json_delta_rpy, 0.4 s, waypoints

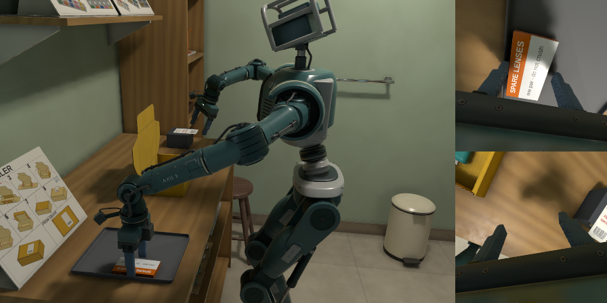R 430 -246 168, 36 -1 -93, 66 -70 26, 86. L 438 547 26, 0 0 -100, -3 -100 0, 70. Base. Camera 111 1383 649, 11 -94 -34, -99 -12 2

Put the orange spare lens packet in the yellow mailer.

{"right": {"position": {"x": 0.0, "y": 0.1, "z": 0.1}}, "left": {"position": {"x": 0.4, "y": -6.8, "z": -7.7}, "rotation": {"roll": -0.2, "pitch": 0.0, "yaw": 0.0}}}
